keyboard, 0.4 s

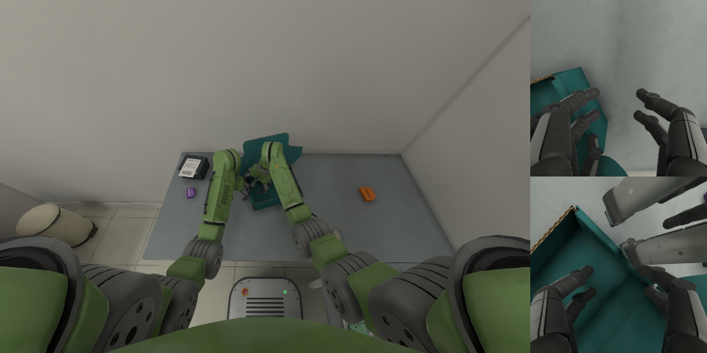R -48 713 450, -30 95 7, -84 -30 45, 60, tips 18 -43 147, 18 33 146, -18 47 147, -18 -43 147. L -130 716 397, 0 100 3, -100 0 7, 51, tips 18 32 147, 18 -35 147, -18 -36 147, -18 32 146. Base. Head 0 55. Camera 795, 0 82 57, 100 0 0

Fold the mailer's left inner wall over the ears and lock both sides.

R> d4 z2 index 0 7 1 middle 0 -3 0 L> a1 r19 q2 x2
